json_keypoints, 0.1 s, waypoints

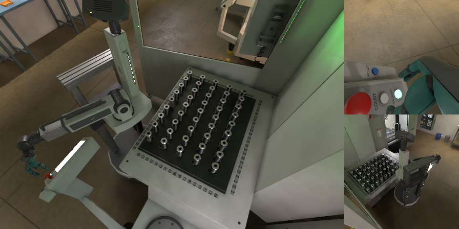R -4 -636 74, 57 18 -80, -33 -84 -43, 63, tips 15 9 122, 24 86 123, 6 86 123, -9 31 78, -18 32 71. Base. Camera 831 -275 1216, -40 40 -83, 71 70 0
{"arm": {"points": [-72.4, -658.0, 169.6, 9.9, -601.3, 91.4, -17.3, -670.7, 56.0], "thumb": [15.3, 8.6, 122.5], "index": [24.0, 85.8, 123.3], "middle": [6.2, 86.4, 123.3], "ring": [-8.7, 31.4, 78.3], "little": [-18.3, 32.2, 70.6]}, "base": [0.0, 0.0, 0.000]}

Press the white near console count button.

{"arm": {"points": [-72.4, -658.6, 169.6, 10.0, -601.6, 91.6, -17.4, -671.7, 55.9], "thumb": [15.2, 8.5, 122.5], "index": [23.9, 85.6, 123.2], "middle": [6.2, 85.9, 123.3], "ring": [-9.1, 31.4, 77.2], "little": [-18.0, 32.2, 70.0]}, "base": [-0.3, 0.2, 0.000]}
